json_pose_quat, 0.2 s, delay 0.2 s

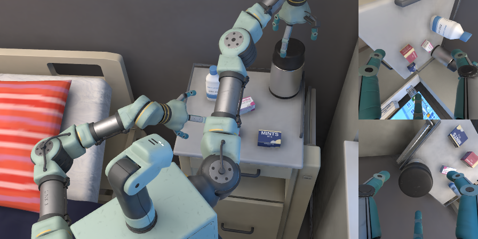R 332 -737 1225, -1 0 -100, 52 85 0, 130, tips 0 -73 147, 63 37 147, -63 37 147. L 330 -357 1116, -2 -74 -67, 85 -37 38, 142, tips 0 82 147, 71 -41 147, -71 -41 147. Camera -384 81 2194, 54 -28 -79, -56 -82 -9
{"right": {"position": [0.332, -0.737, 1.225], "rotation": [0.006, -0.272, -0.962, -0.001], "gripper": 0.130, "thumb": [0.000, -0.073, 0.147], "index": [0.063, 0.037, 0.147], "middle": [-0.063, 0.037, 0.147]}, "left": {"position": [0.330, -0.357, 1.116], "rotation": [0.351, 0.801, 0.439, -0.207], "gripper": 0.142, "thumb": [0.000, 0.082, 0.147], "index": [0.071, -0.041, 0.147], "middle": [-0.071, -0.041, 0.147]}}

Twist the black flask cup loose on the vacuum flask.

{"right": {"position": [0.343, -0.745, 1.222], "rotation": [-0.001, -0.283, -0.959, -0.001], "gripper": 0.131, "index": [0.064, 0.037, 0.147], "middle": [-0.064, 0.037, 0.147]}, "left": {"position": [0.330, -0.368, 1.107], "rotation": [0.365, 0.787, 0.452, -0.209]}}
